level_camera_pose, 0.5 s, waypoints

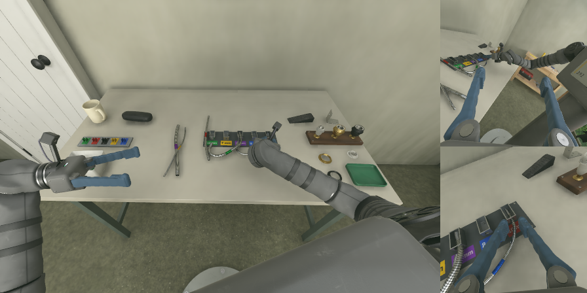R 222 599 553, 33 57 75, 92 0 -40, 23. L -236 386 273, 97 7 23, 24 -37 -90, 124. Camera 624, 0 75 66, 100 0 0
R556650388533557575592500460023 L441596318597507523524463410124

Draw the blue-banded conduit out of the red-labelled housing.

R556650388533557575592500460000
